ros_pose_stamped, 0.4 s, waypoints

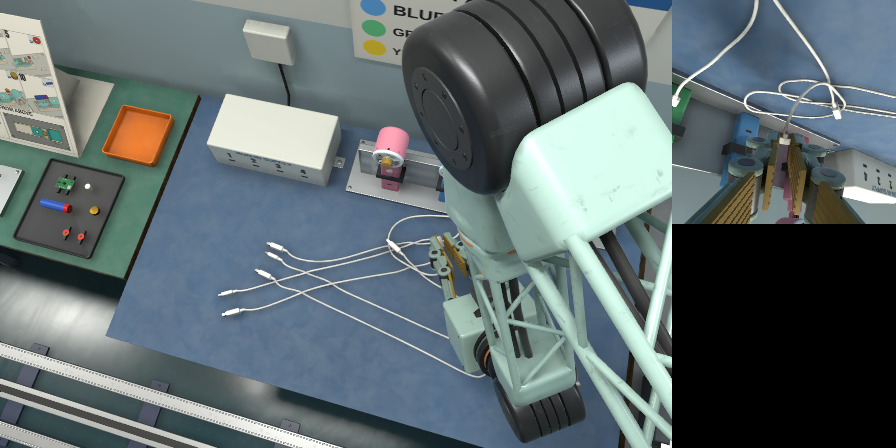R 437 -566 101, 39 -70 -59, 87 48 1, 11. Base. Camera 480 -255 1060, 15 -31 -94, -97 -21 -9
pose: {position: {x: 0.4372, y: -0.5660, z: 0.1009}, orientation: {x: 0.454, y: 0.768, z: -0.227, w: 0.390}}
gripper: {position: 0.0114}
base: {forward: 0.0000, left: 0.0000, turn_left: 0.000}

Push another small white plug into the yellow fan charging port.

pose: {position: {x: 0.2820, y: -0.5766, z: 0.0835}, orientation: {x: 0.576, y: 0.677, z: -0.300, w: 0.345}}
gripper: {position: 0.0066}
